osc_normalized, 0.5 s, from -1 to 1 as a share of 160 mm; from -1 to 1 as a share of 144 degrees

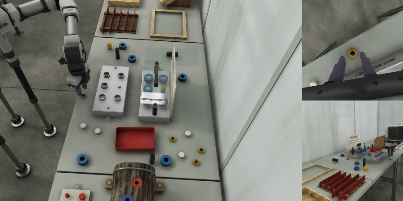R 627 28 44, -1 0 -100, 0 100 0, 36. Base. Camera 1146 -624 968, -18 60 -78, 94 33 4

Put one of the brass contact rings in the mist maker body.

[0.000, 0.002, -0.117, 0.000, 0.000, 0.000, 0.35, 0.000, 0.000, 0.000]
